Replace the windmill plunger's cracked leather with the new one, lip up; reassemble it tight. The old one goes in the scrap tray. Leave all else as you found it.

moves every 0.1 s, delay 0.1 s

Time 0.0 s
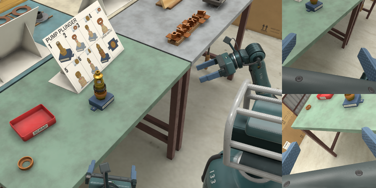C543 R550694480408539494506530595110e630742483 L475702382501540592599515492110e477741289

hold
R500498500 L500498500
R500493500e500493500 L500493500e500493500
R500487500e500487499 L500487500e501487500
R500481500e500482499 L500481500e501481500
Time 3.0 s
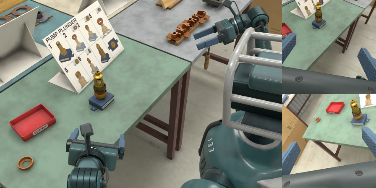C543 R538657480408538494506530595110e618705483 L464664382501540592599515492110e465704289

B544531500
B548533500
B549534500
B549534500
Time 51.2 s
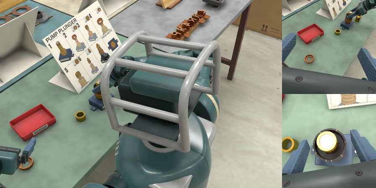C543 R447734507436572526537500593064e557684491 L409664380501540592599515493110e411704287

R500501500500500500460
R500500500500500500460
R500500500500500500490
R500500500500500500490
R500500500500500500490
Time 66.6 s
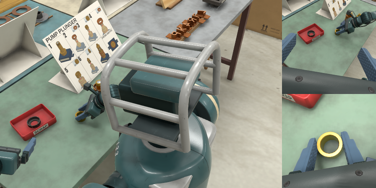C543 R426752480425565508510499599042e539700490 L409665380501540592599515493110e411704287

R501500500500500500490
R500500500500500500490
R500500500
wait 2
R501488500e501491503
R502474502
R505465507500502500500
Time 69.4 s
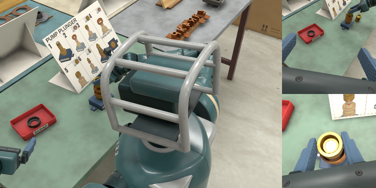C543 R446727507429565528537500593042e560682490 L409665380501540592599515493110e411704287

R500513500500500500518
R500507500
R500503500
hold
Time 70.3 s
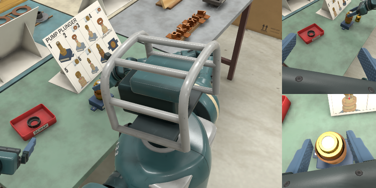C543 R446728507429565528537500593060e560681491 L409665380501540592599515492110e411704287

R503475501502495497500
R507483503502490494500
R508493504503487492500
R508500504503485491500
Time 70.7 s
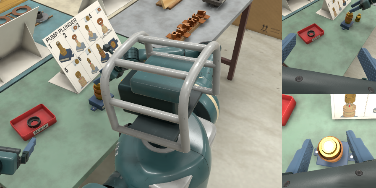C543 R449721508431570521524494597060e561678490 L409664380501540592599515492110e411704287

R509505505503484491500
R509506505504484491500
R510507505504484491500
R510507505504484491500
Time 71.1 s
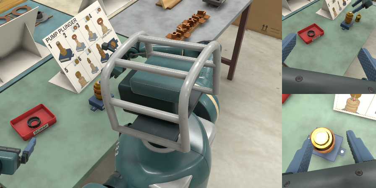C543 R453723510438578510499487599060e561678491 L409665380501540592599515493110e411704287

R510508506504485491500
R510508506504485490500
R510507506504484490500
R510507506504484491500
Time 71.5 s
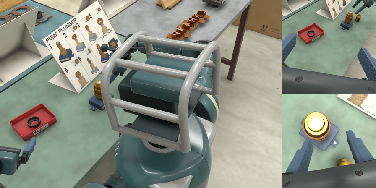C543 R457726513449586502474483595060e558678492 L409665380501540592599515493110e411704287

R510507506504485491500
R511507506504485491500
R511507506504485491500
R510507507504485491500
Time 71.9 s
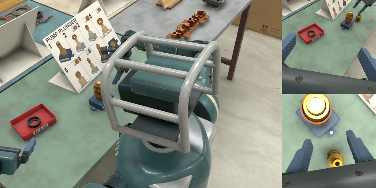C543 R462730516462592496450483585060e554679492 L409665380501540592599515493110e411704287

R511507507504485491500
R511507507504485491500
R511506508504485490500
R510506507504484490500
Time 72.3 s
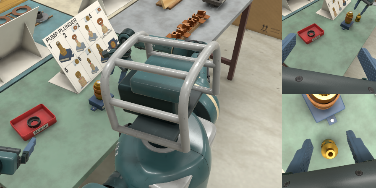C543 R467732519477597495430487570060e549680493 L409664380501540592599515493110e411704287

R510506507504484491500
R511506508504485491500
R511507508504486491500
R510507507504486492500
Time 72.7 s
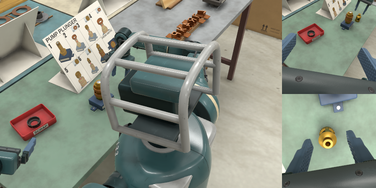C543 R472735523492600497414494551060e545681494 L409664380501540592599515493110e411704287

R508505506504488493500
R506503505503491494500
R503501503
R501500501500499499500
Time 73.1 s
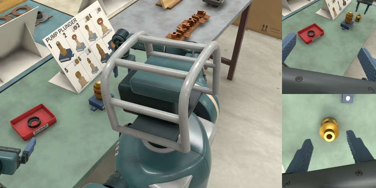C543 R474737525500600500408500539060e543681494 L409665380501540592599515493110e411704287

hold
hold
R500510500
R500520501500500501500
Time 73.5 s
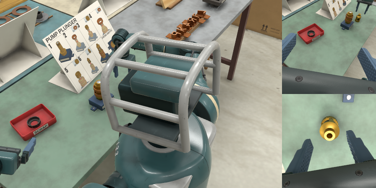C543 R474738525500600500408500538060e543681494 L409664380501540592599515493110e411704287

R500526502
R500528501
R500528500
R500525500
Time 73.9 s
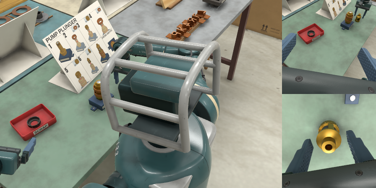C543 R474750525500600500408500538060e542685494 L409665380501540592599515493110e411704287

R500518500
R500512500500500500460e498500500
R500507500500500500460
R499503500500500500460
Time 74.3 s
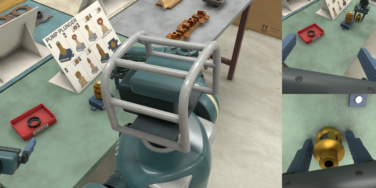C543 R474756525500600500408500538049e541686494 L409665380501540592599515493110e411704287

R500501500500500500460
R500500500500500500460
R500500500500500500490
R500500500500500500490
R500500500500500500490
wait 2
R500487500
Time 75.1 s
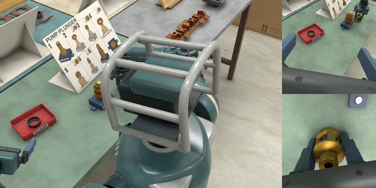C543 R474756525500600500408500538042e541686494 L409665380501540592599515492110e411704287

R500474500
R499465500500498500500
R497463498500496500500
R493466495500490500500
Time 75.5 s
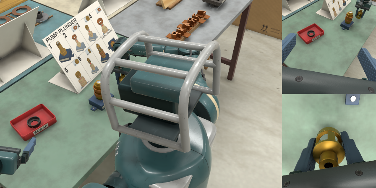C543 R474743525500600500406500535042e542682494 L409664380501540592599515492110e411704287

R491473493500485500500
R488476491500482500500
R488478490500482500500
R488479491500482501500
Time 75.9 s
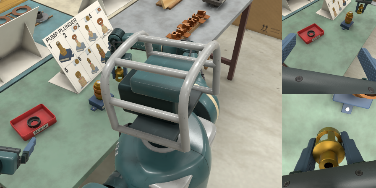C543 R469732521500600500401500511042e540679495 L409665380501540592599515493110e411704287

R488480492500482501500
R488479491500481500500
R488479490500481500500
R488479491500482500500
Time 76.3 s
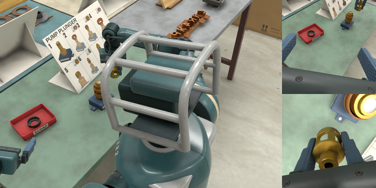C543 R464723517500600500402500482042e535677495 L409665380501540592599515493110e411704287

R488480491500482500500
R488480491500482500500
R488479491500482500500
R488479491500482500500
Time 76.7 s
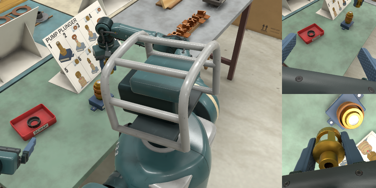C543 R458715514500600500410500456042e530675495 L409665380501540592599515493110e411704287

R488479491500482500500
R488480491500482501500
R488481491500482501500
R489485492501482500500
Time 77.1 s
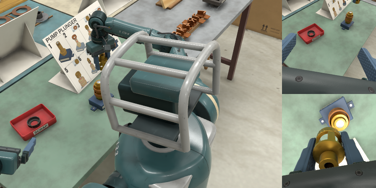C543 R453706510499600500426499433042e524672494 L409665380501540592599515493110e411704287

R490491493501482500500
R491500494500482500500
R493508495500483500500
R496516497500486500500
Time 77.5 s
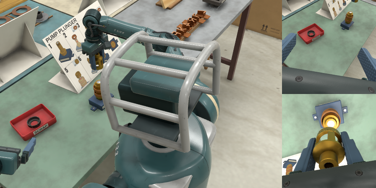C543 R449706507500600500447500415042e520671494 L409665380501540592599515493110e411704287

R498518498500489501500
R500512499
R500503500500499500500
hold
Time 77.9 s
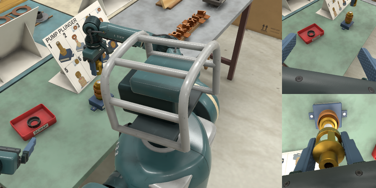C543 R449711507499600500456500410042e521674494 L409665380501540592599515492110e411704287

hold
R500508500
R500518500
R500523501
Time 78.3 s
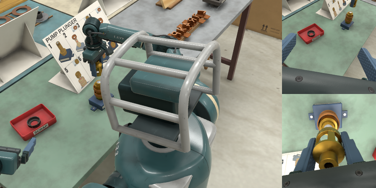C543 R448715507500600500456500410042e521675494 L409665380501540592599515493110e411704287

R499523501
R499517500
R500512500
R500508500500500500500
